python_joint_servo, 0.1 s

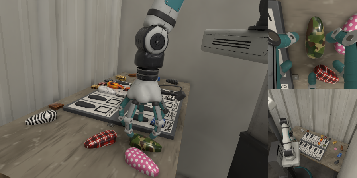R joints -95 48 111 0 21 2, 22 467 63, 0 -1 -100, -5 100 -1, 88, tips 0 -52 147, 49 -16 147, 31 42 147, -31 42 147, -49 -16 146. Torso joints 866. Base. Camera -426 639 330, 91 -28 -31, -26 -96 9
arm.servo_j([-1.651, 0.837, 1.946, 0.003, 0.362, 0.031])
arm.gripper.move(0.088)
arm.move_thumb(0.000, -0.052, 0.147)
arm.move_index(0.049, -0.016, 0.147)
arm.move_middle(0.031, 0.042, 0.147)
arm.move_ring(-0.031, 0.042, 0.147)
arm.move_little(-0.049, -0.016, 0.146)
torso.move(0.866)
base.move(0.000, 0.000, 0.000)

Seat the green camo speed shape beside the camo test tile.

arm.servo_j([-1.656, 0.868, 1.929, 0.006, 0.340, 0.102])
arm.gripper.move(0.089)
arm.move_index(0.050, -0.016, 0.147)
arm.move_little(-0.050, -0.016, 0.146)
